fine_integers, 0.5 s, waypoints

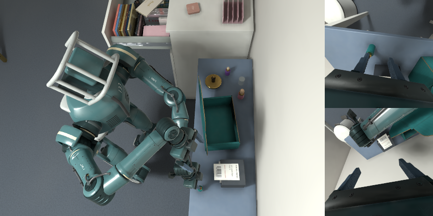R 522 -91 387, 44 0 -90, 0 100 0, 110. L 541 -119 68, 29 6 -95, -19 98 0, 53. Base. Camera 653 -362 1456, -27 34 -90, 91 40 -13
52154,-9059,38668,-11,26877,-13,11000,54110,-11925,6816,-2749,28267,479,5338,0,0,0

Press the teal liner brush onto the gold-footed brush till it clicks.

52278,-9092,38580,-14,26887,1,11000,55286,-12506,6285,-2506,28053,-130,1336,-15,8,-1
